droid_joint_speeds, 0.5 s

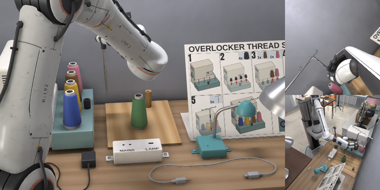R joints 18 17 114 -48 -63 144, 739 38 292, 39 91 -18, 92 -39 1, 10, tips 21 51 176, 34 82 178, 9 83 177, -14 60 79, -31 60 72. Torso joints 470. Base. Camera -580 -394 746, 88 21 -43, 23 -97 -1

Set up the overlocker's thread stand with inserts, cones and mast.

[0.02, 0.25, -0.38, -0.36, -0.59, 0.50, 1.00, 0.002, -0.001, 0.000, 0.000, 0.000, 0.000, 0.000, 0.000, 0.000, 0.000, 0.000, 0.000, 0.000, 0.000, 0.000, 0.000, 0.000, 0.000, 0.000]
